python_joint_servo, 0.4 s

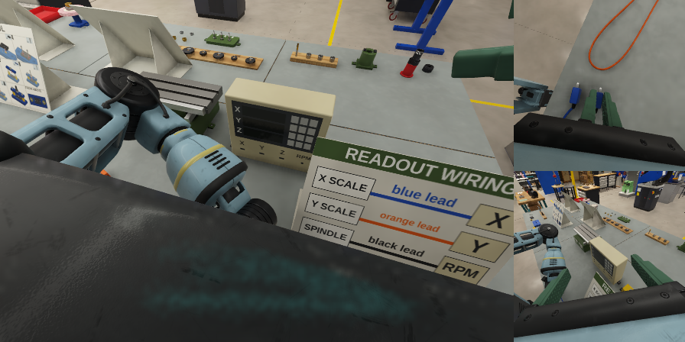R joints 80 48 -25 134 -91 78 17, 353 -125 493, 52 74 -44, 85 -50 16, 110. L joints 88 20 -121 128 -101 93 30, 193 174 32, -13 47 -87, 99 15 -6, 12. Torso joints 519. Base. Head 17 54. Camera 78 22 575, 57 18 -80, 30 -95 0
right.servo_j([1.400, 0.834, -0.445, 2.337, -1.591, 1.362, 0.300])
right.gripper.move(0.110)
left.servo_j([1.530, 0.353, -2.113, 2.230, -1.762, 1.616, 0.526])
left.gripper.move(0.012)
torso.move(0.519)
base.move(0.000, 0.000, 0.000)
head.move(0.305, 0.934)

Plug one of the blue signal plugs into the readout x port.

right.servo_j([1.399, 0.835, -0.444, 2.337, -1.591, 1.362, 0.299])
left.servo_j([1.511, 0.421, -2.052, 2.055, -1.522, 1.583, 0.148])
left.gripper.move(0.009)
